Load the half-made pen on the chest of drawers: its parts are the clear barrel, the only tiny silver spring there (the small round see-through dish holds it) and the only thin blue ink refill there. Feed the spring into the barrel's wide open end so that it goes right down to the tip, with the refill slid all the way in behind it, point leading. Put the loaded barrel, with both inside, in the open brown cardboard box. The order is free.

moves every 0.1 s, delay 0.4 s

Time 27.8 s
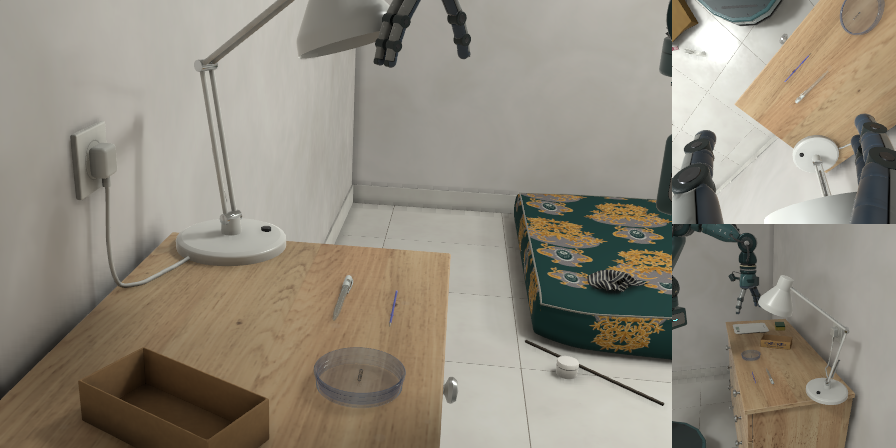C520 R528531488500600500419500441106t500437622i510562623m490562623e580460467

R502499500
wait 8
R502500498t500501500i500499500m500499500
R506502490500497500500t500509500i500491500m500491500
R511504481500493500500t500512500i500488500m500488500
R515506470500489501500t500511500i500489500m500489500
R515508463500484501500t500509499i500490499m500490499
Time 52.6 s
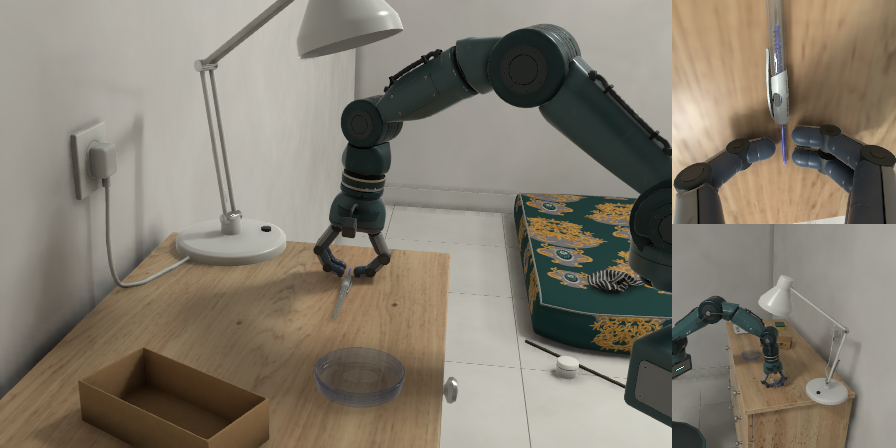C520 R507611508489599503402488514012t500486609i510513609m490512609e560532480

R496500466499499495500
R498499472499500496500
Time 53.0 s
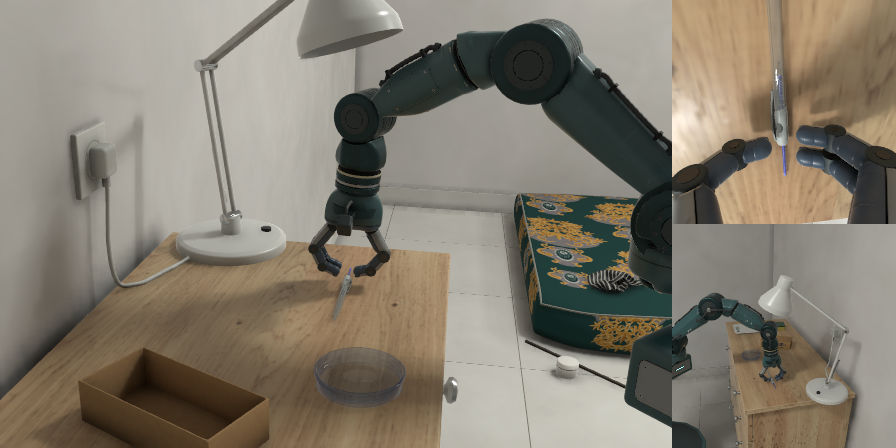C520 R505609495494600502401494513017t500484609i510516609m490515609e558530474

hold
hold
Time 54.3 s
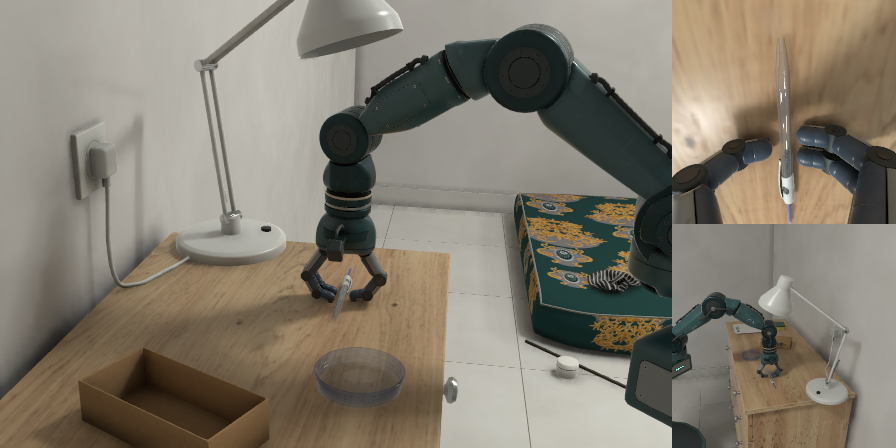C520 R505613488498600501401498514017t500484607i510515609m490515609e555532469

Ri500496501m500496501
Rt500503501i500496501m500496501
Ri500496501m500496501
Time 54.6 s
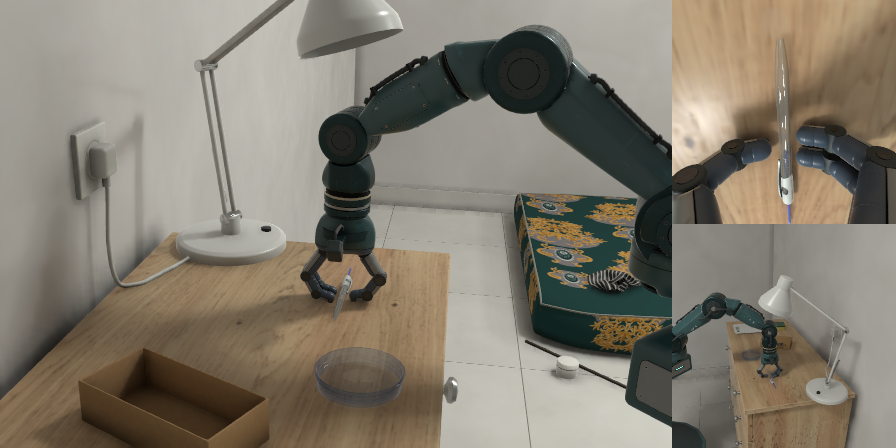C520 R505613488498600501401498514017t500484607i510515609m490515609e555532469

Rt500503501i500495500m500495500
Rt500503501i500495500m500495500
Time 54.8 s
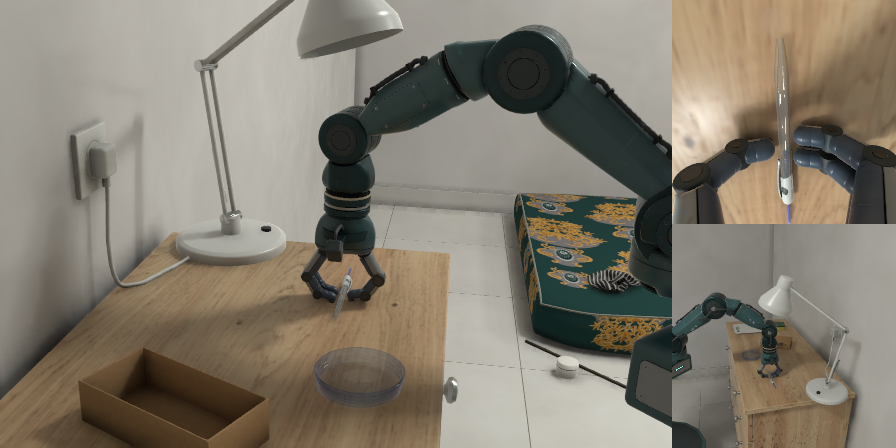C520 R505613488497600501401497514010t500487607i510512609m490512609e555532469

Rt500499500i500499500m500499500
Rt500504497i500496497m500496497
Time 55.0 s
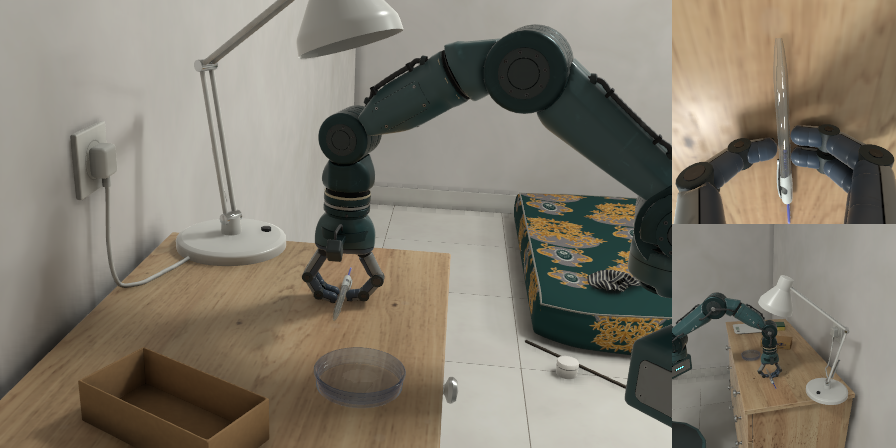C520 R505613488497600501401497514007t500489608i510510609m490510609e555532469

Rt500509494i500493495m500492495
Rt500512492i500490494m500490494
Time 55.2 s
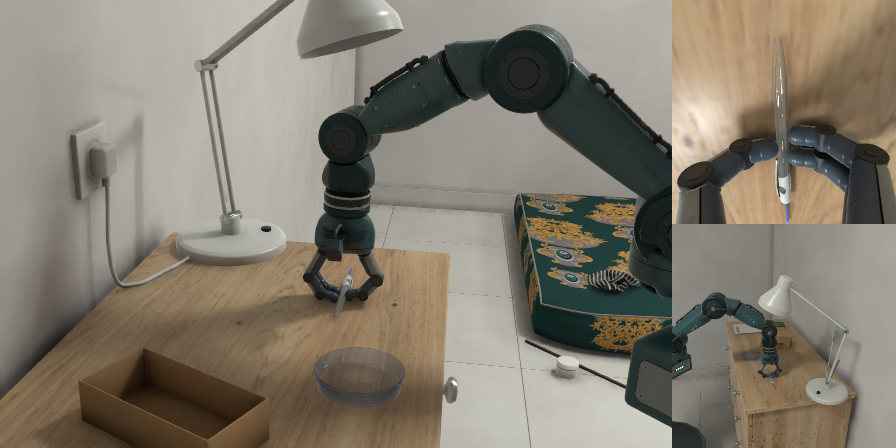C520 R505613488497600501401497514005t500489608i510509609m490509609e555532469

Ri500491495
Ri500490495m500490495
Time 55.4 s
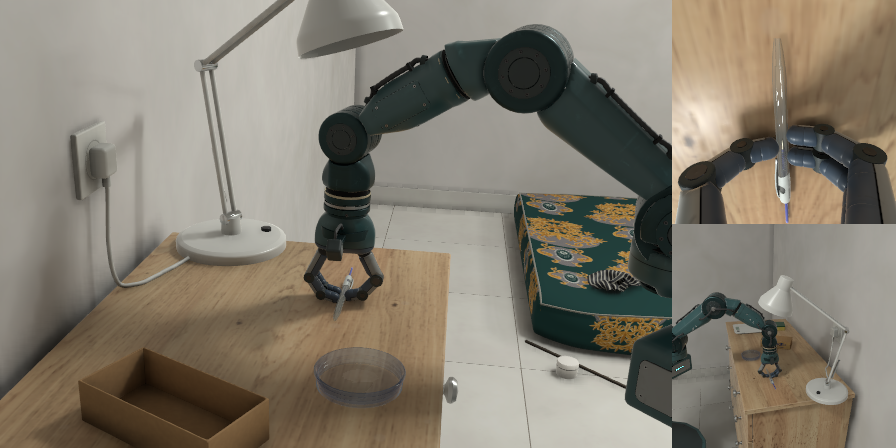C520 R505613488497600501401497514005t500489608i510508609m490508609e555532469

hold
hold
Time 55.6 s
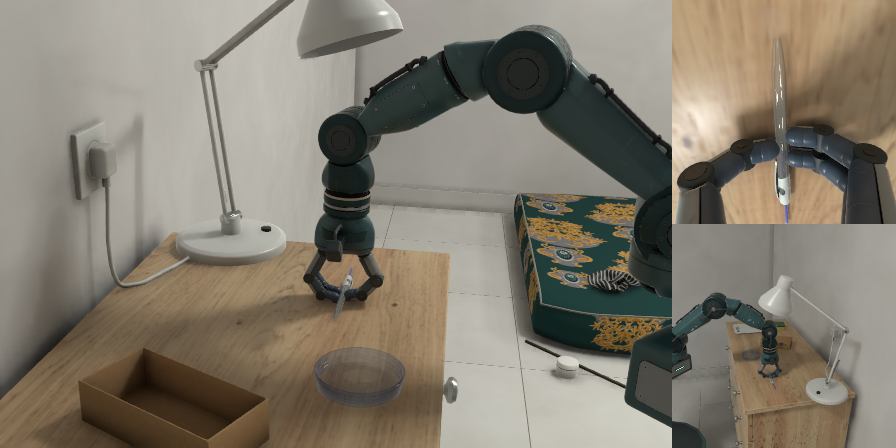C520 R505613488497600501401497514003t500490606i510508608m490508608e555532469

R501494499
R500488496
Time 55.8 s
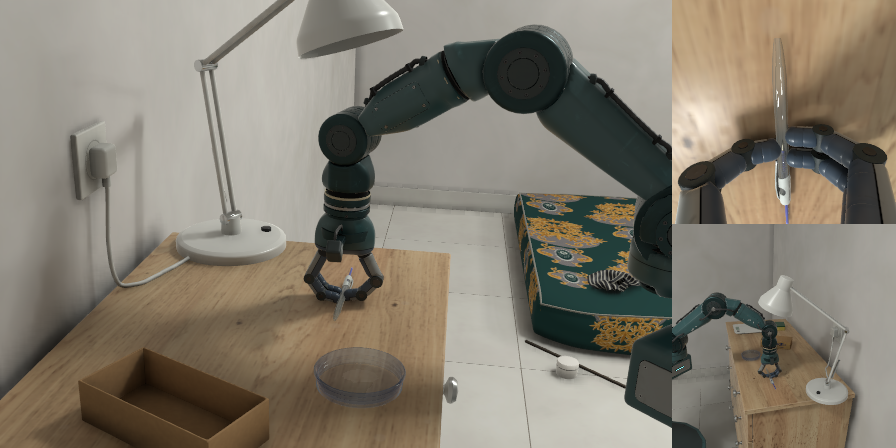C520 R505613488497600501401497514003t500491606i510508608m490507608e555532469

R495485488501497500500
R490486478503494500500
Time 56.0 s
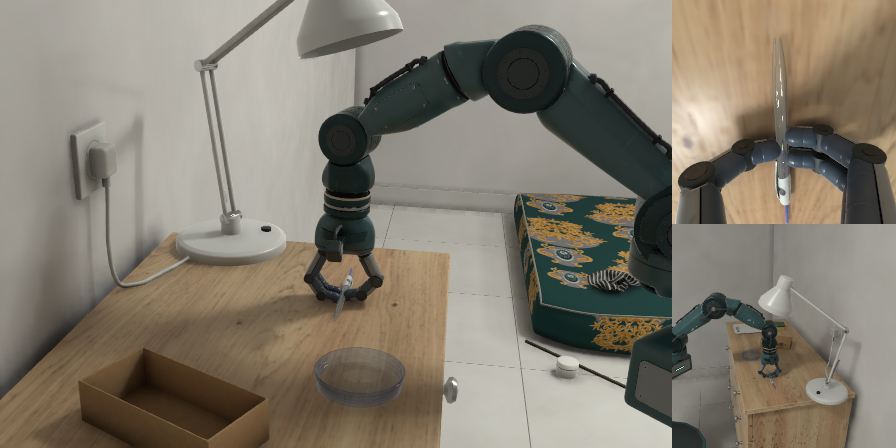C520 R505613488498600501401498514003t500490607i510507608m490507608e555532469

R485485468504493500500
R482482461505491499500
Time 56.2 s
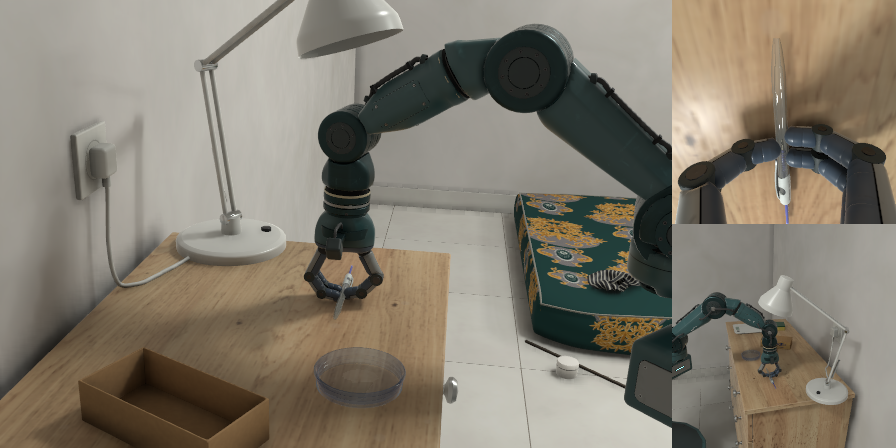C520 R504610487498600501401497513002t500490607i510507608m490507608e556531469

R480481458505490499500
R480482458505489500500
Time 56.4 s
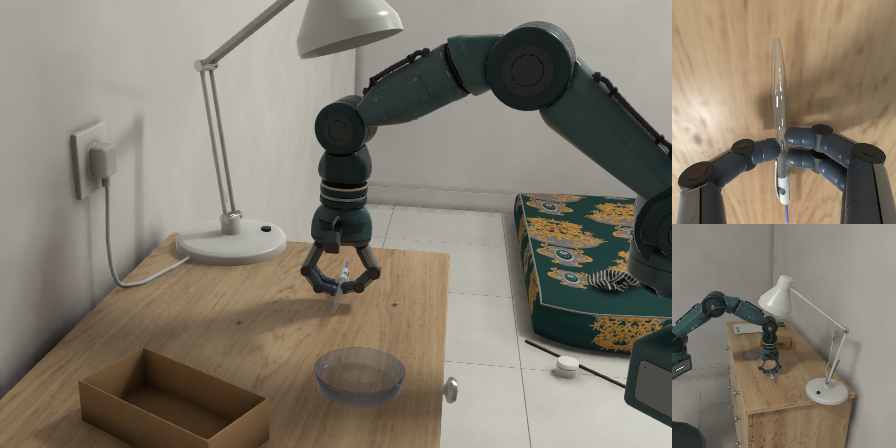C520 R501607481498600503400497508002t500490607i510507608m490507608e555530465

R482483462507486502500
R485485465508483503500
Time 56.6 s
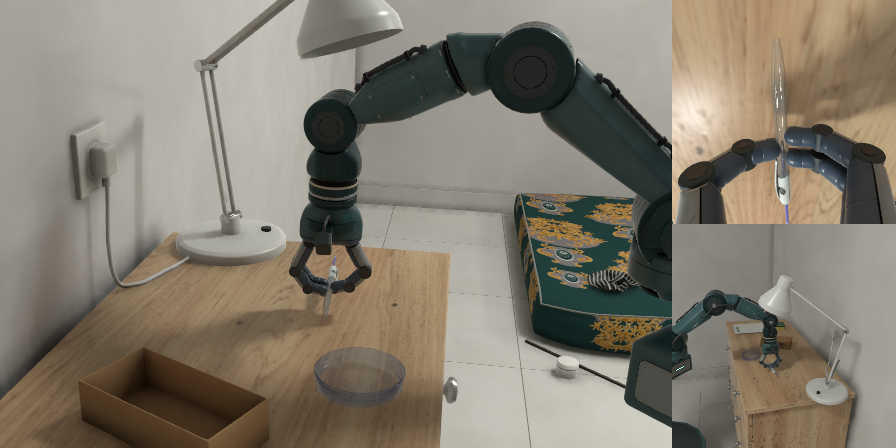C520 R498604475498600506400498503002t500490607i510507608m490507608e554531460

R486486469509480505500
R487487471511478505500
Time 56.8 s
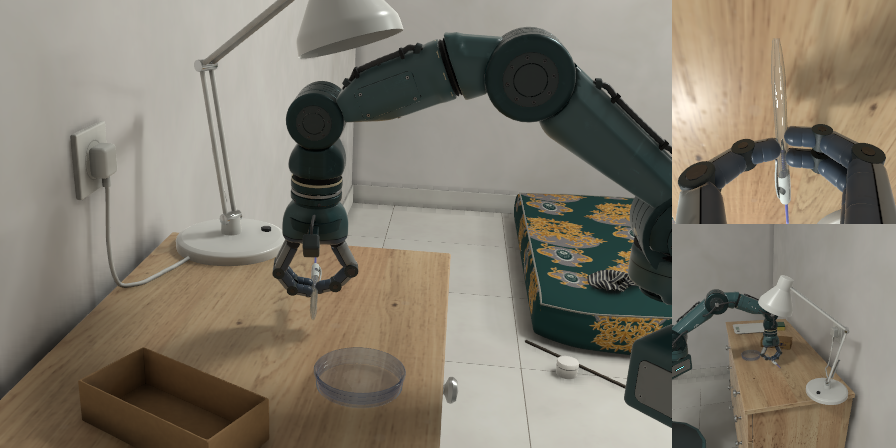C520 R493600465498600509400498494002t500490607i510507608m490507608e551532453

R488487472511477505500
R489487472511477506500
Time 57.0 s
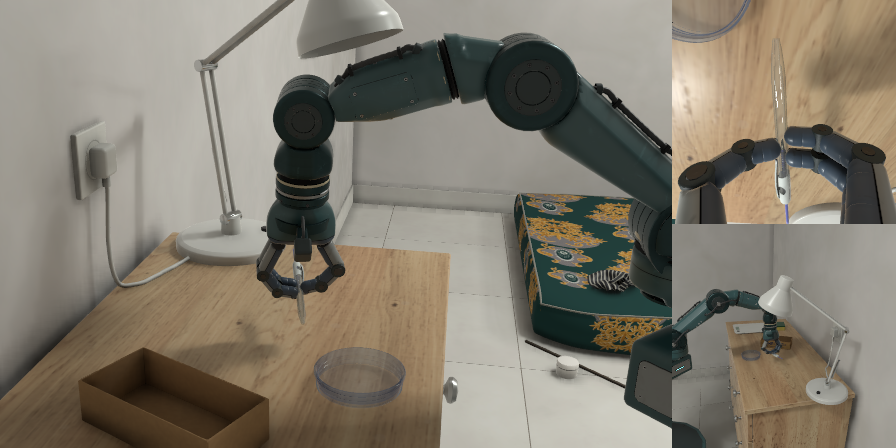C520 R489596456493598516403496478002t500490607i510507608m490507608e550532448

R489487473511477506500
R488487472511477506500
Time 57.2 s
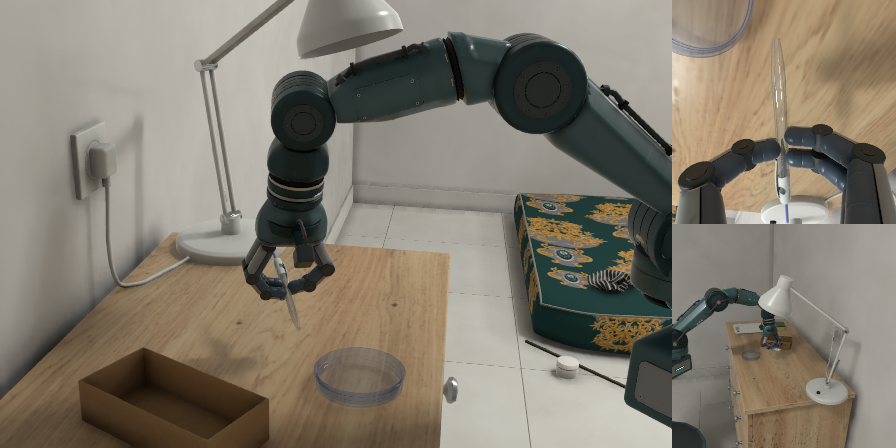C520 R485593450486596523408495461002t500490607i510507608m490507608e551531443

R487489471510477506500
R487491468510477506500
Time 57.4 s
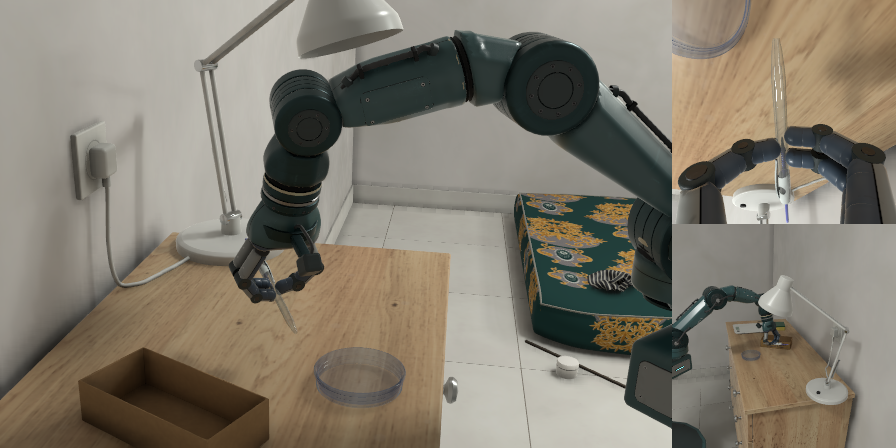C520 R483591446479594526414495449002t500490607i510507608m490507608e552530438

R485495465508477508500
R482499462506477510500
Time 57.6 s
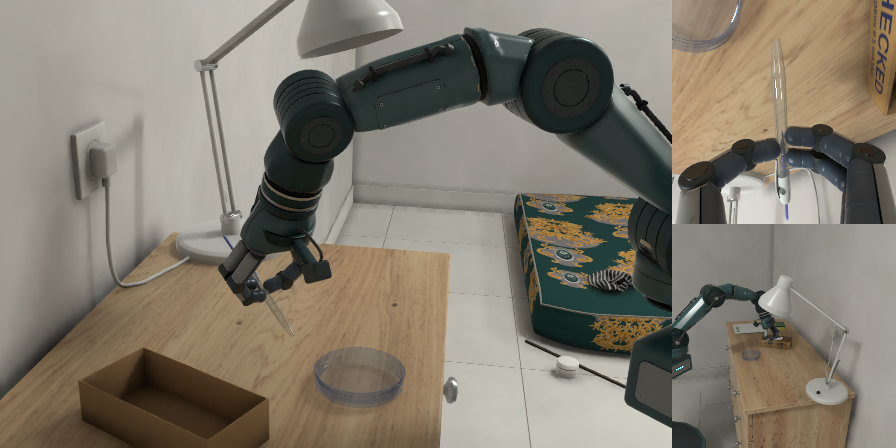C520 R479588438468590530428497431002t500490607i510507608m490507608e554529435

R482501462505478510500
R484501464505480510500
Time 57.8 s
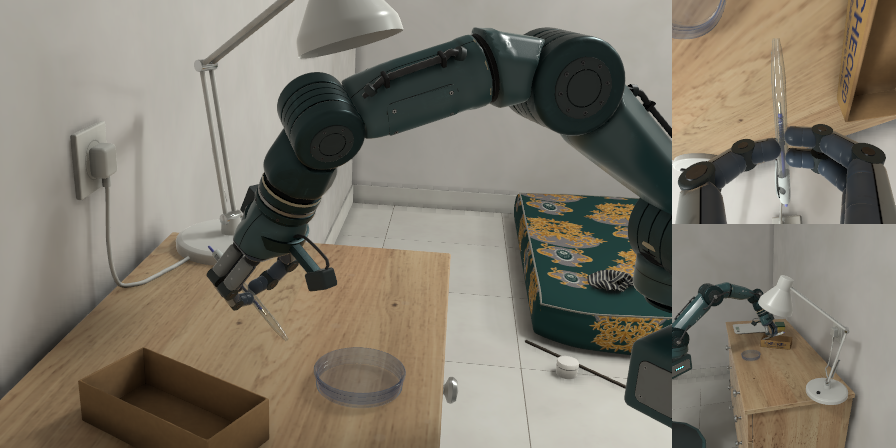C520 R477587433461587530437499422002t500490607i510507608m490507608e554529431

R488500473504484508500
R492500482502489505500
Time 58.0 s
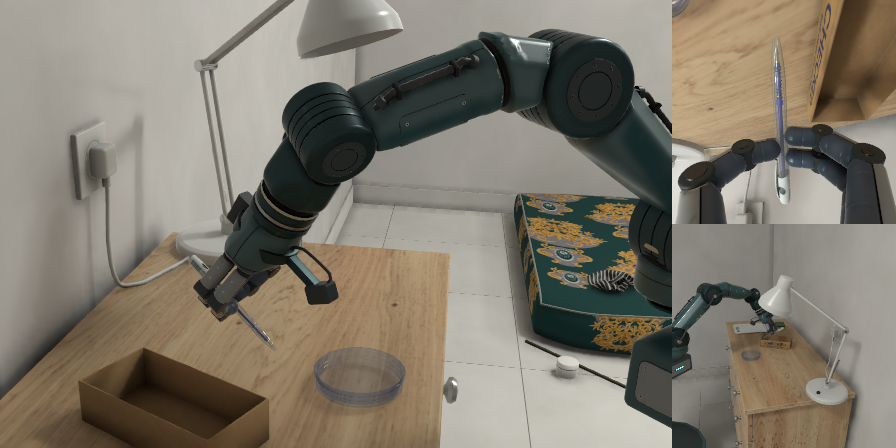C520 R473586424450583527452499412003t500490607i510507608m490507608e555529428

R496500491
R500499497500498501500
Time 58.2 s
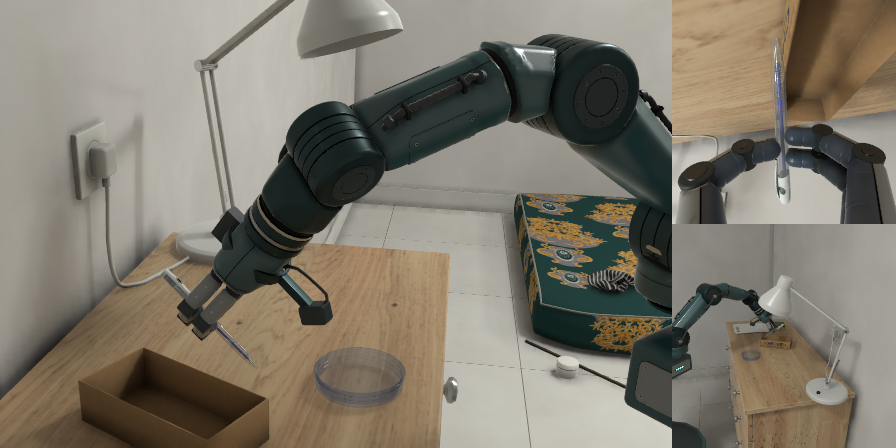C520 R468587416441578521466500406003t500490607i510507608m490507608e555530425

hold
hold
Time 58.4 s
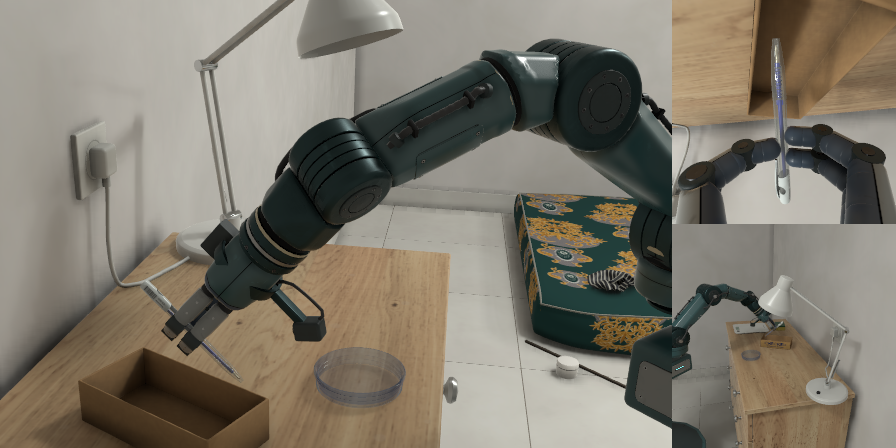C520 R466587412436575517474500403003t500490607i510507608m490507608e555531424

hold
hold
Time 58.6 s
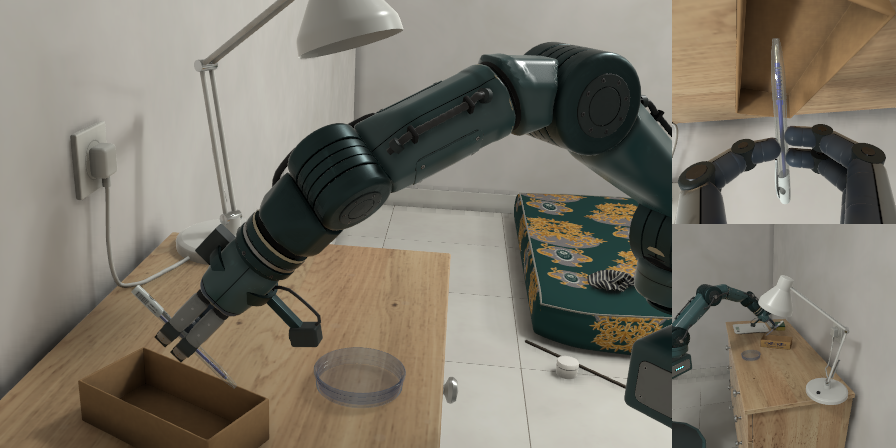C520 R466587411435575516476500403003t500490607i510507608m490507608e555531424

R501500501
R501500502
hold
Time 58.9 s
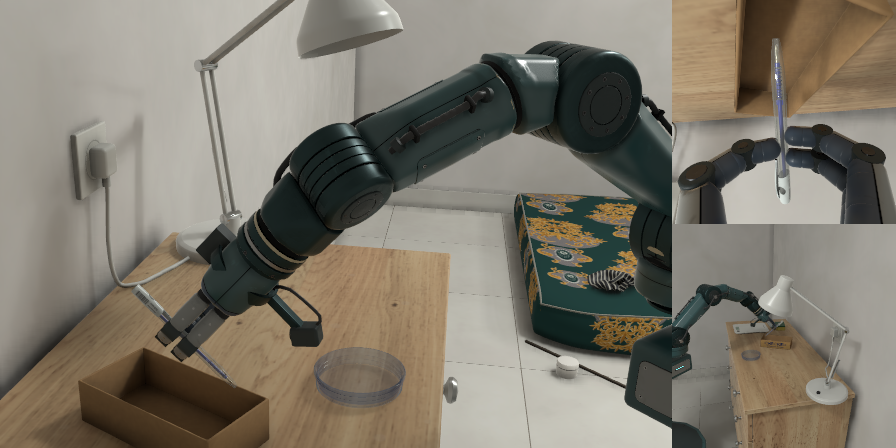C520 R466587411435575516476500403003t500490607i510507608m490507608e555531424

hold
R501499500
hold
R500505500499500497500
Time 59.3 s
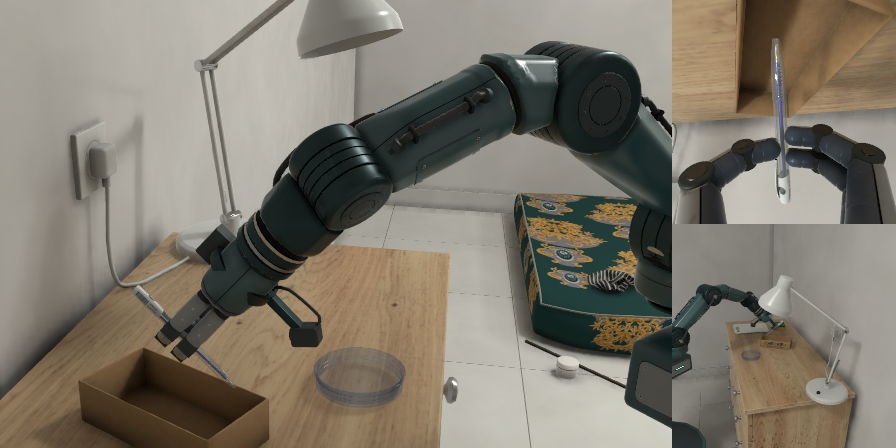C520 R466587411435575516476500403003t500490607i510507608m490507608e555531424

R498515501498500490500
R496523500496500485500
R495527500495499483500
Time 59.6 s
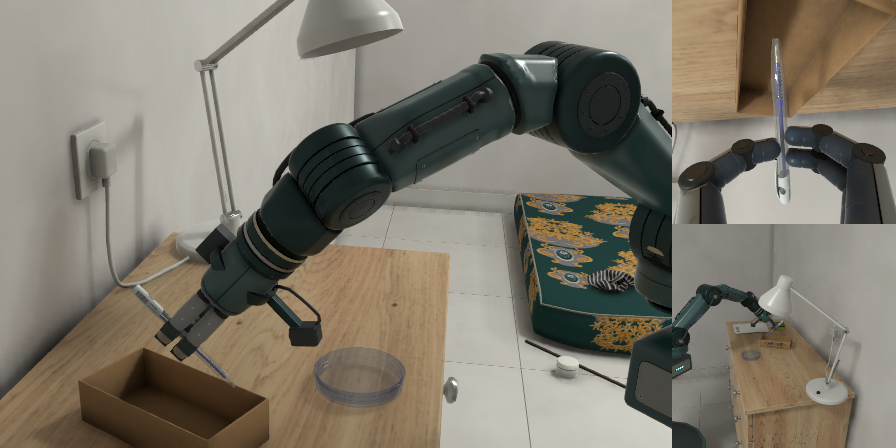C520 R466587411435575516476500403003t500490607i510507608m490507608e555531424

R497524500496499486500
R500519500498499493500
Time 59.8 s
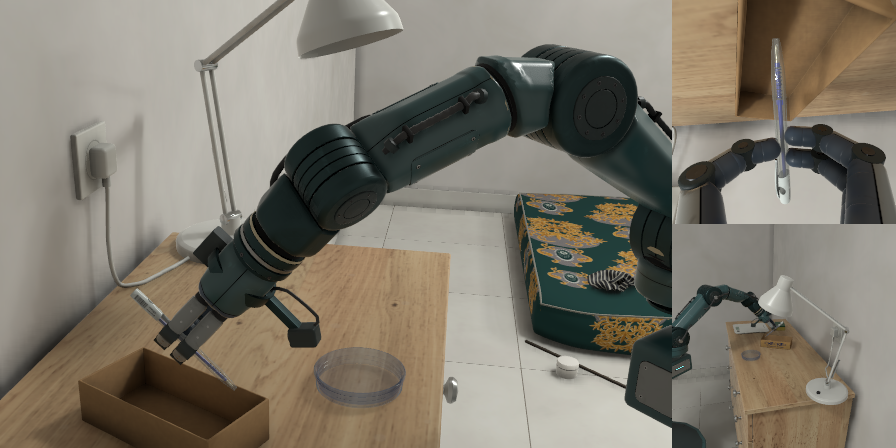C520 R465590411441579515476501403003t500490607i510507608m490507608e552534424

R501514500499500498500
R502511501
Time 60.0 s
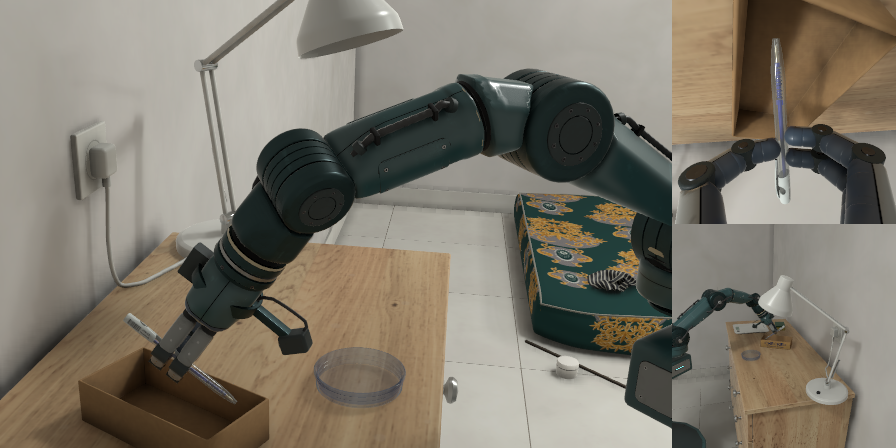C520 R464596411451587512476500403003t500490607i510507608m490507608e546542423

R502508500
hold
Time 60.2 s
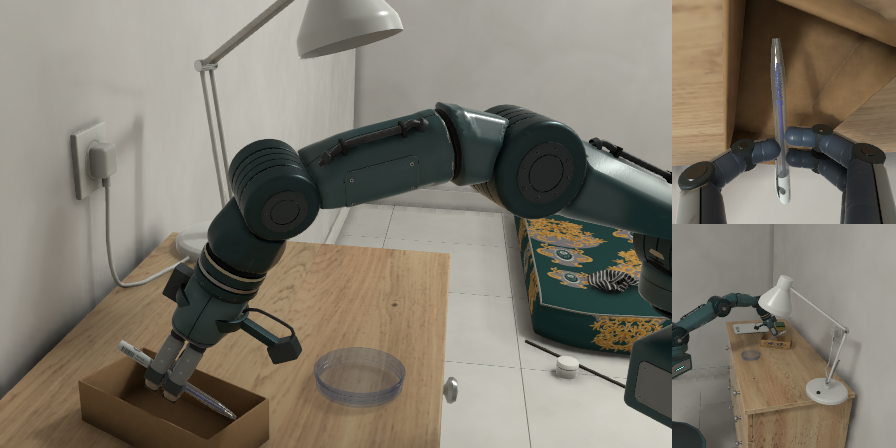C520 R463601411457590510477500403003t500490607i510507608m490507608e544547422

R502500500
hold
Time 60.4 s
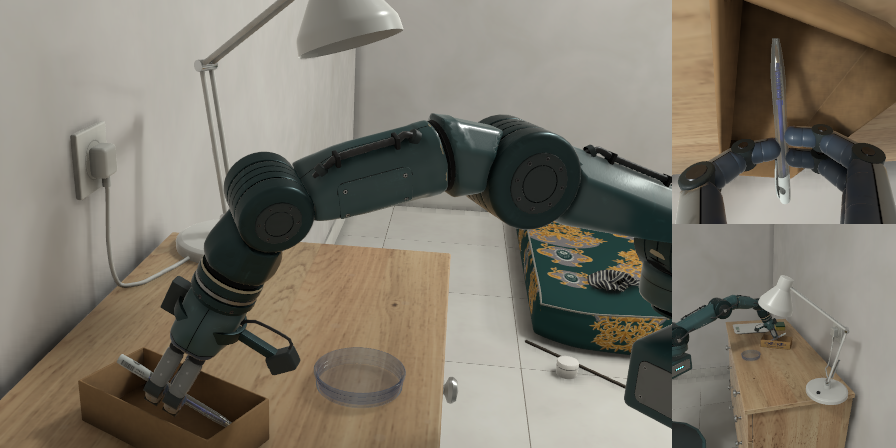C520 R463604411458590510476500403003t500490607i510507608m490507608e543548422

hold
hold
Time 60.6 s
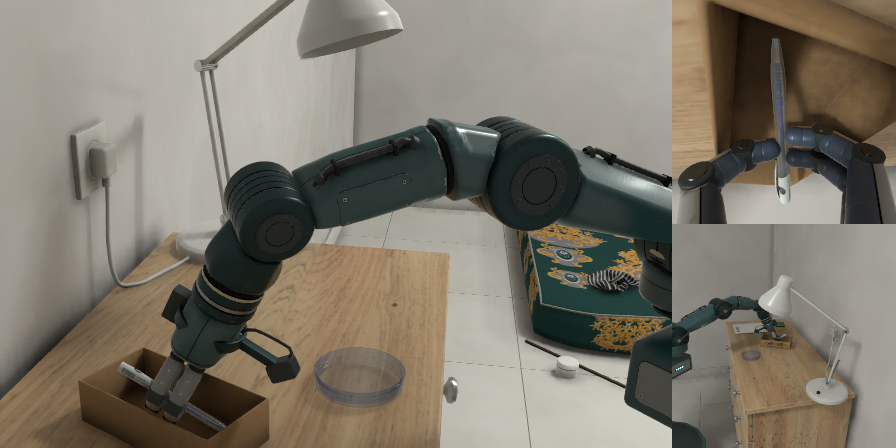C520 R463605411457590510476500403003t500490607i510507608m490507608e543548422

Rt500509494i500493497m500493496
Rt500503498i500497499m500497499
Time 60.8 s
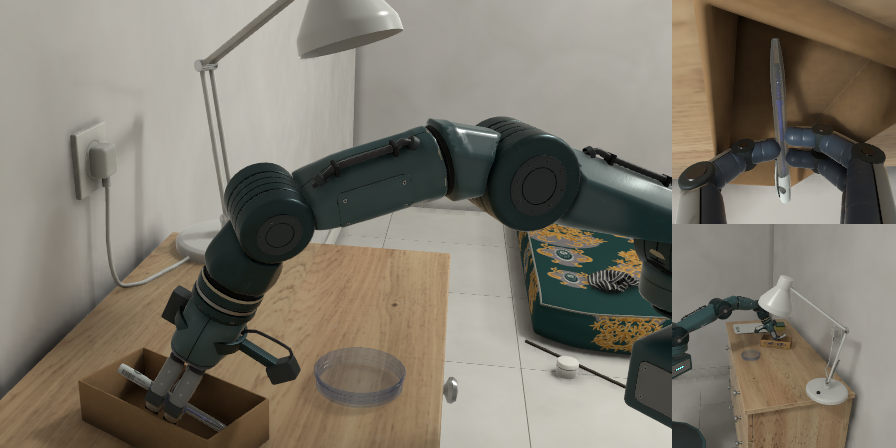C520 R464605411457590510476500403003t500490607i510507608m490507608e543548422

Rt500499500i500501500m500501500
Rt500498500i500502500m500502500
Rt500497500i500503500m500503500
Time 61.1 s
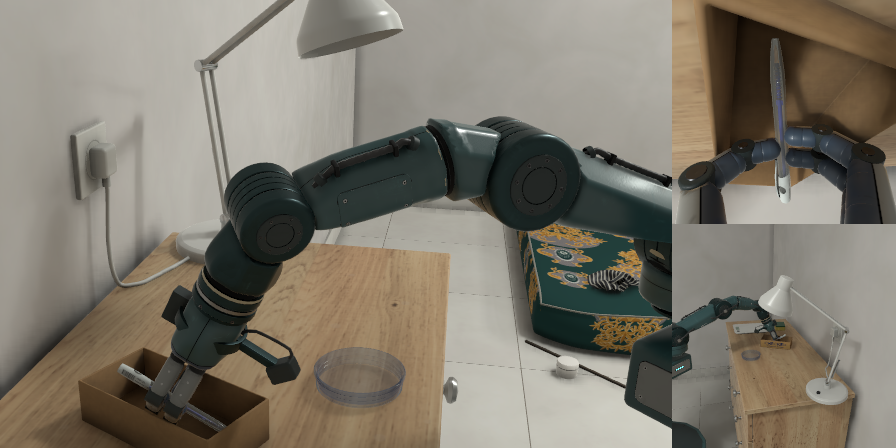C520 R464605411457590510476500403003t500490607i510507608m490507608e543548422

hold
Ri500503500m500503500
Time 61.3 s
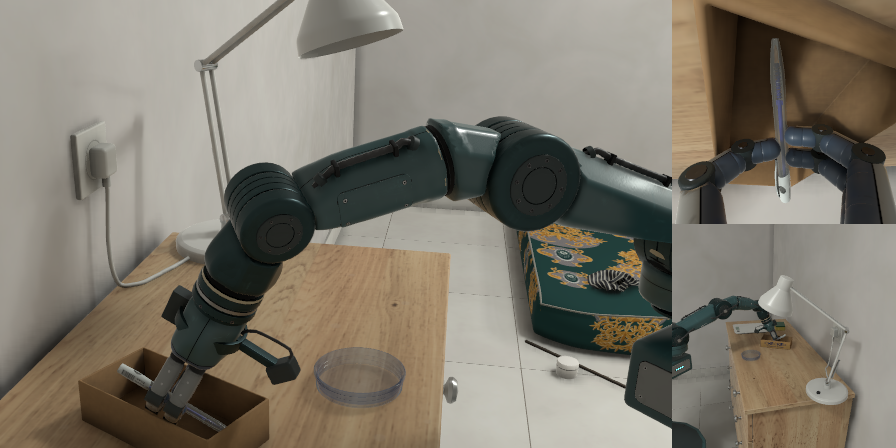C520 R463605411457590510476500403004t500489607i510508609m490508609e543548422

hold
hold
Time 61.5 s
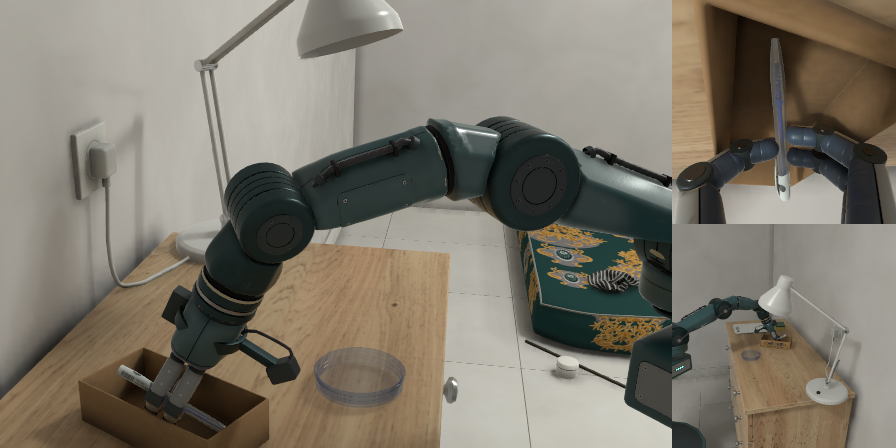C520 R463605411457590510476500403006t500488608i510509609m490509609e543548422

Rm500502500
hold
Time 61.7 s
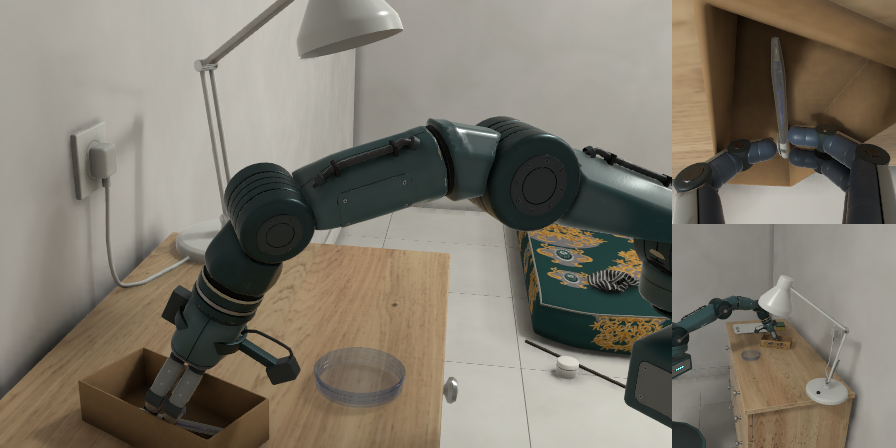C520 R463605411457590510476500403009t500487607i510510609m490510609e543548422

R502500501
hold
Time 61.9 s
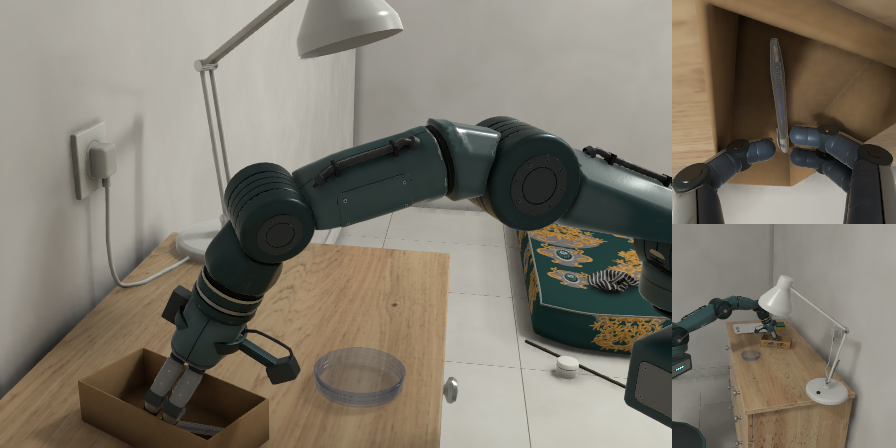C520 R463605411457590510476500403011t500487607i510512609m490511608e543548422

R502498501t500500501m500502501
R501490500
R502479500
R505473501
R508471502
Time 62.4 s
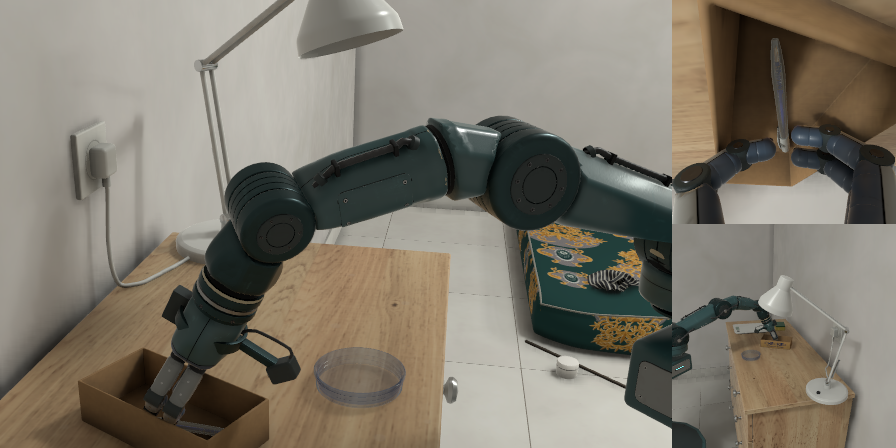C520 R464605411457590510476500403010t500487607i510512609m490511608e543548422

R515470503
R523472504
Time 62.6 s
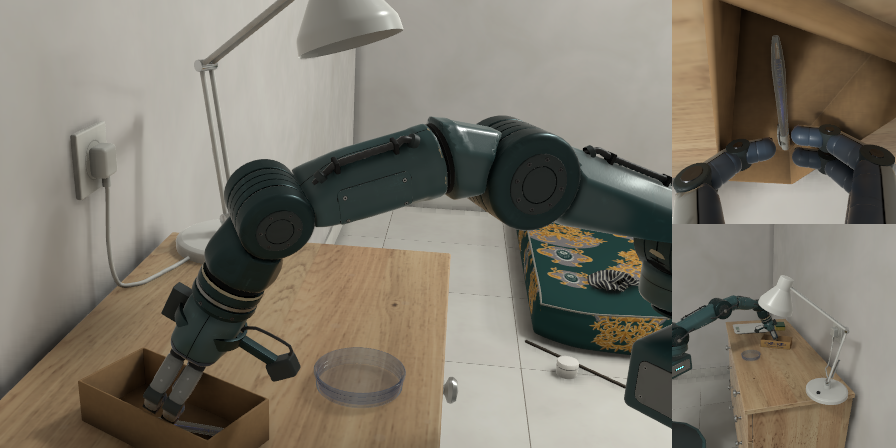C520 R463602411457590510476500403011t500487608i510512609m490513609e543548422

R523477504i500501500
R518483503
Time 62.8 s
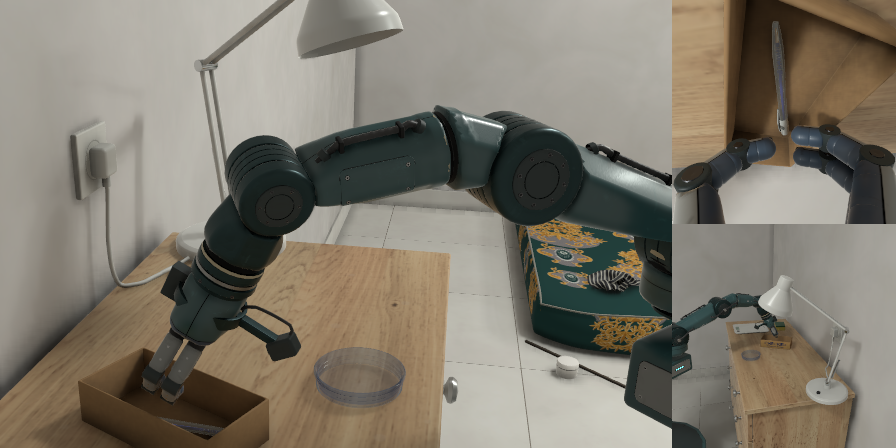C520 R464596411457590510476500403011t500487608i510512609m490513609e545545422

R510491502
hold
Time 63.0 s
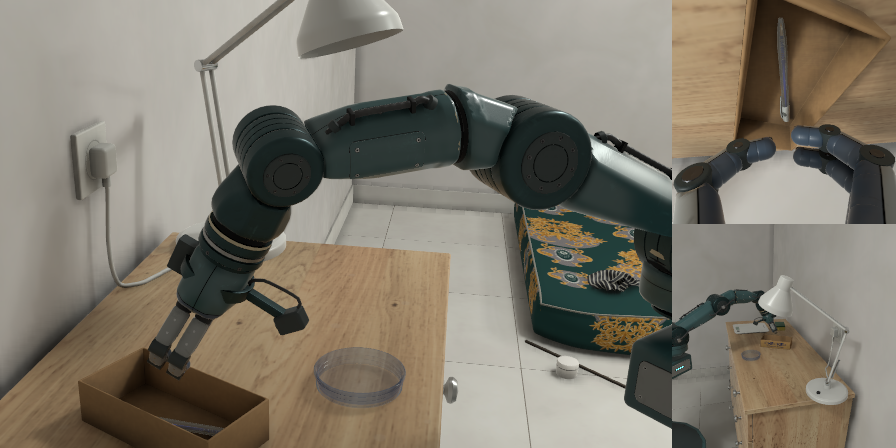C520 R469588412457590510476500403011t500487608i510512609m490513609e549537424

hold
hold
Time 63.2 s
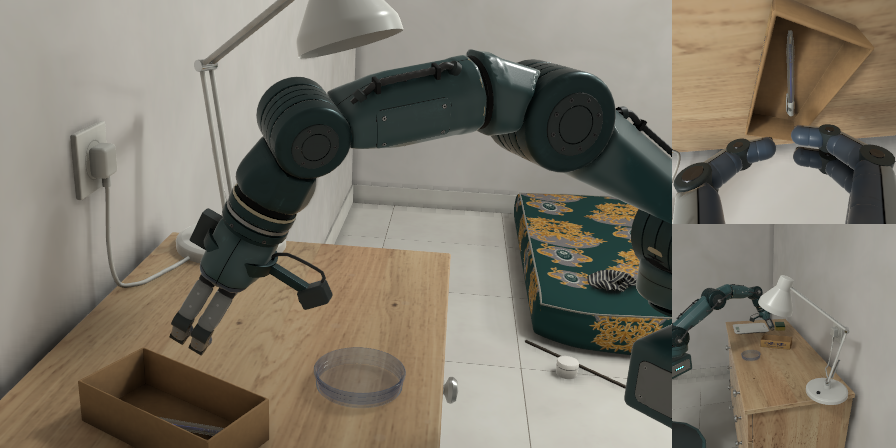C520 R472585412457590510476500403012t500487608i510512609m490513609e552533426

hold
hold
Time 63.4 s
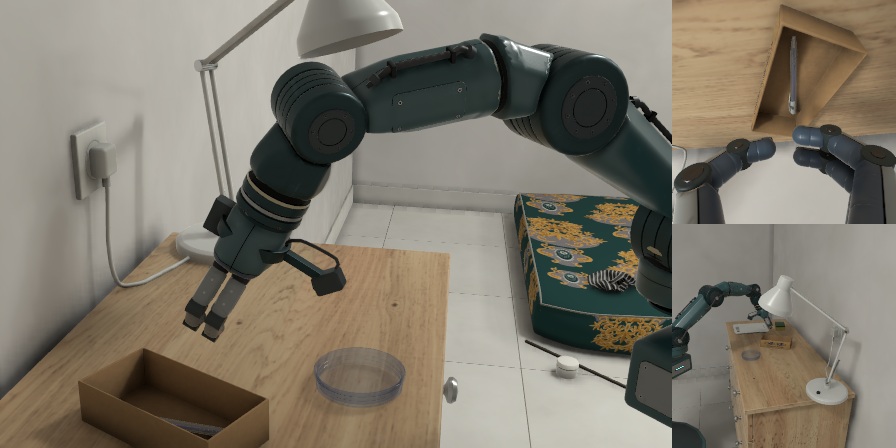C520 R473583413457590510476500403012t500487608i510513609m490513609e553532426

hold
hold
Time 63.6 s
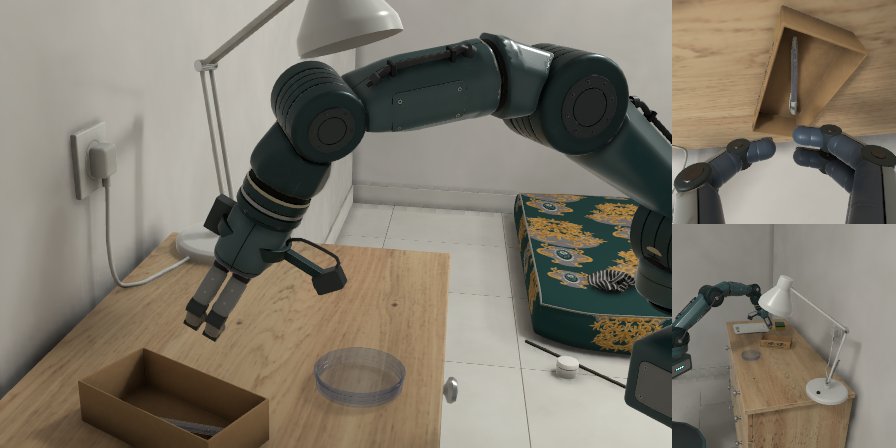C520 R473583413457590510476500403012t500487608i510513609m490513609e553532426

hold
hold
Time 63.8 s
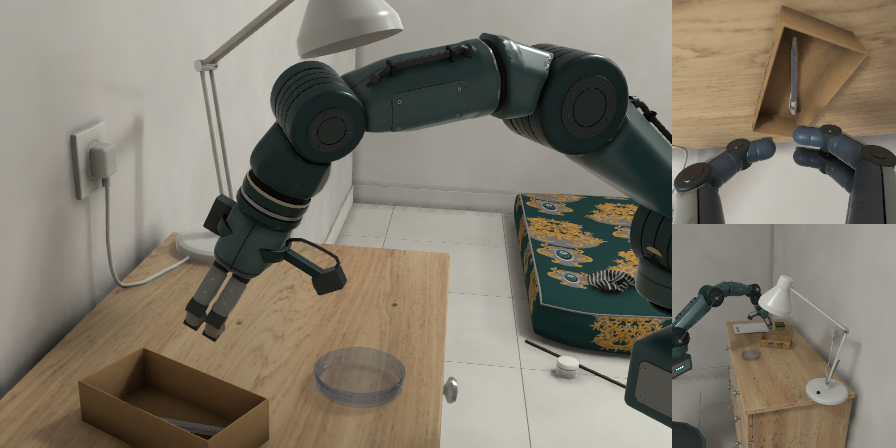C520 R473583413457590510476500403012t500487608i510513609m490513609e553532426

hold
hold
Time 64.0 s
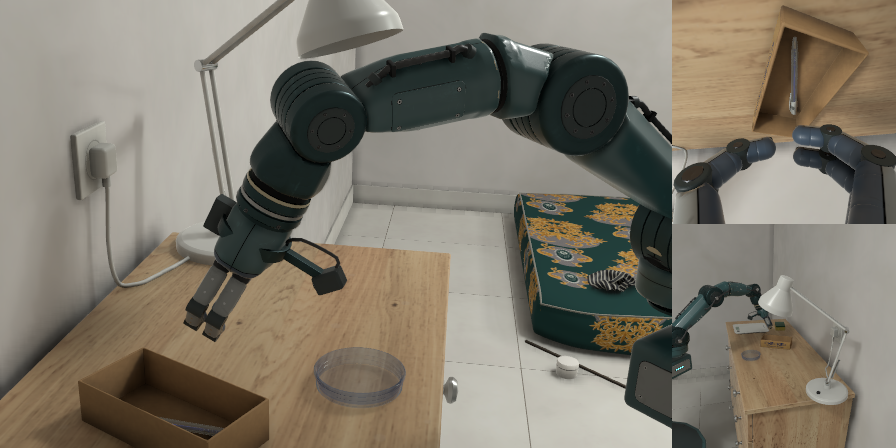C520 R473583413457590510476500403012t500487608i510513609m490513609e553532426

hold
hold
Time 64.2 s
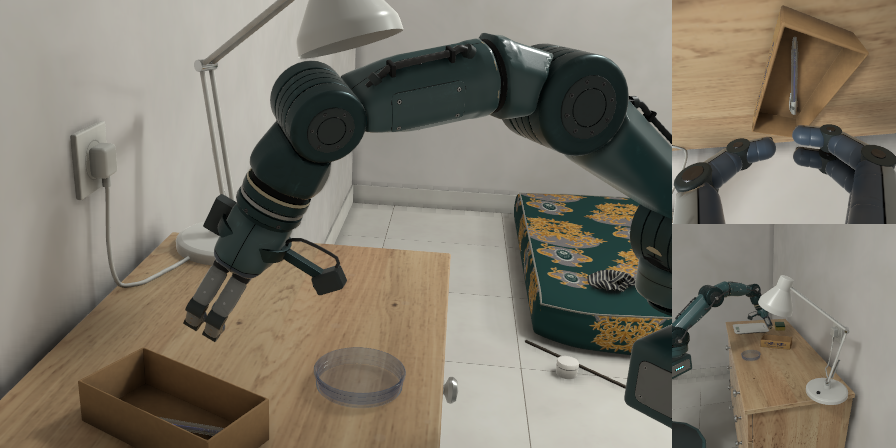C520 R473583413457590510476500403012t500487608i510513609m490513609e553532426

done
